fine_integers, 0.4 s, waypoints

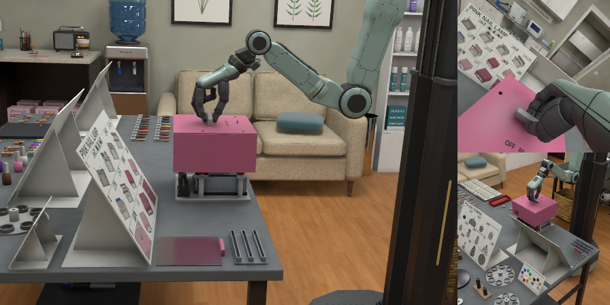R 599 8 234, 6 -1 -100, 100 -3 6, 8, tips 19 42 148, 31 69 149, 8 70 150, -13 51 68. Base. Camera 698 1608 577, -10 -96 -27, -100 9 4
59934,786,23366,22150,21530,530,815,1918,4228,14839,3138,6891,14942,815,7015,14986,-1342,5128,6777,0,0,0

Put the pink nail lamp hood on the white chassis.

59833,796,18903,22130,21510,569,0,2243,6568,13944,2861,5581,14404,729,5896,14469,-1337,5044,6823,4,0,0
